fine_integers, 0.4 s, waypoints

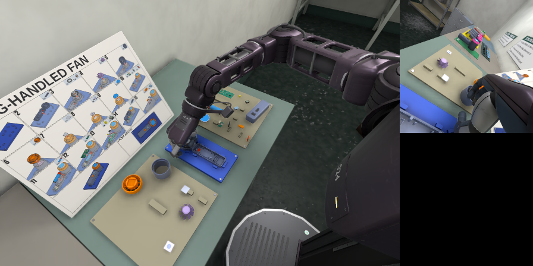R 459 -32 65, 2 2 -100, 29 96 3, 16, tips 14 19 91, 14 60 91, 5 37 62, -8 34 55, -18 33 48. Base. Camera 278 238 561, 27 -55 -79, -91 -42 -2
45867,-3200,6463,4599,30889,379,1621,1379,1930,9127,1400,5968,9123,547,3654,6229,-794,3388,5507,-1818,3258,4787,0,0,0

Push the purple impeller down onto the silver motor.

39211,9435,6970,4528,30524,981,1664,1389,1918,9105,1371,5994,9126,548,3642,6223,-796,3399,5527,-1821,3256,5002,-11,-3,-1
